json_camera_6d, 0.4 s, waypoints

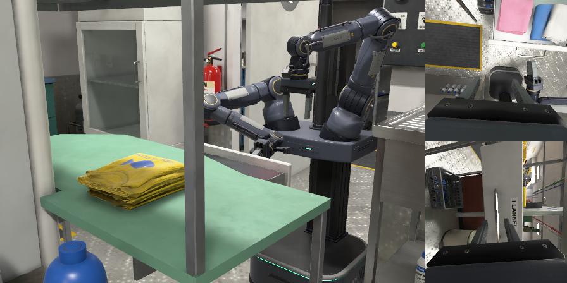R 148 87 1641, -48 39 -79, -9 -91 -40, 37. L 283 -93 1474, 0 97 26, -74 -17 65, 71. Base. Camera 1267, 0 -97 -26
{"right": {"position": [0.148, 0.087, 1.641], "rotation": [0.876, 0.122, -0.468, -0.088, -0.912, -0.401], "gripper": 0.037}, "left": {"position": [0.283, -0.093, 1.474], "rotation": [-0.673, 0.194, -0.714, -0.740, -0.174, 0.650], "gripper": 0.071}, "base": [0.000, 0.000, 0.000]}

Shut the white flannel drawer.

{"right": {"position": [0.137, 0.096, 1.621], "rotation": [0.875, 0.117, -0.469, -0.081, -0.921, -0.380], "gripper": 0.034}, "left": {"position": [0.283, -0.093, 1.474], "rotation": [-0.673, 0.194, -0.714, -0.740, -0.174, 0.650], "gripper": 0.071}, "base": [0.000, 0.000, 0.000]}
